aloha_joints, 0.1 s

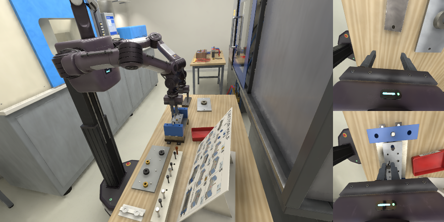R joints 95 3 -118 79 -63 10 81, 486 16 122, 0 1 -100, 100 -6 0, 12. L joints 97 41 -127 88 -58 6 44, 510 263 89, 0 0 -100, 100 -6 0, 72. Torso joints 858. Base. Camera 644 -829 624, -21 85 -49, 98 18 -10
[1.687, 0.710, -2.214, 1.532, -1.005, 0.103, 0.764, 0.65, 1.666, 0.057, -2.059, 1.385, -1.104, 0.178, 1.411, 0.11, 0.858, 0.000, 0.000, 0.000]

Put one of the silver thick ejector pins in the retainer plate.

[1.686, 0.709, -2.214, 1.532, -1.004, 0.103, 0.764, 0.65, 1.633, 0.034, -2.099, 1.351, -1.063, 0.168, 1.408, 0.00, 0.859, 0.000, 0.000, 0.000]
